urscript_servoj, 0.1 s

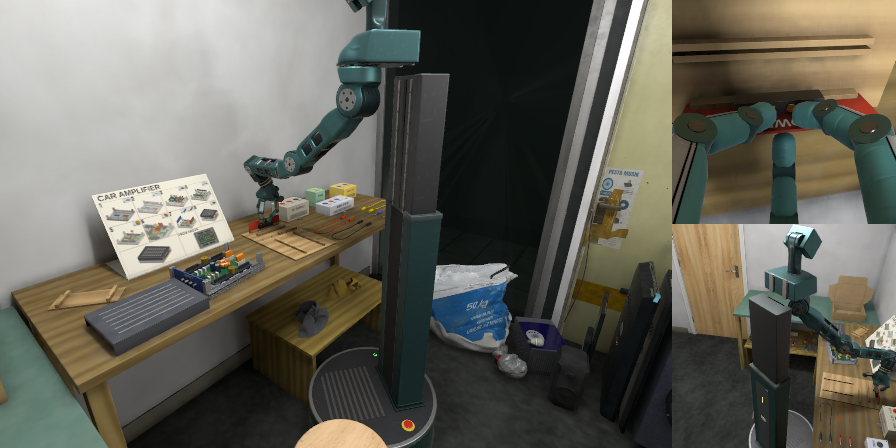R joints 51 44 44 -26 -103 -58, 380 -420 898, 18 -2 -98, 98 8 18, 16, tips 0 -16 153, 14 8 153, -14 8 152. Torso joints 765. Base. Camera 389 1072 1422, -20 -91 -35, -98 22 0
servoj([0.8973, 0.7715, 0.7748, -0.4520, -1.8055, -1.0137])
rq_move(228)
set_thumb([0.000, -0.016, 0.153])
set_index([0.014, 0.008, 0.153])
set_middle([-0.014, 0.008, 0.152])
set_torso([0.765])
set_base([0.000, 0.000, 0.0000])

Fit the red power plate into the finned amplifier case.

servoj([0.8971, 0.7771, 0.7503, -0.4504, -1.7883, -1.0042])
rq_move(244)
set_thumb([0.000, -0.012, 0.153])
set_index([0.010, 0.005, 0.153])
set_middle([-0.011, 0.006, 0.152])
set_base([0.000, 0.000, -0.0004])
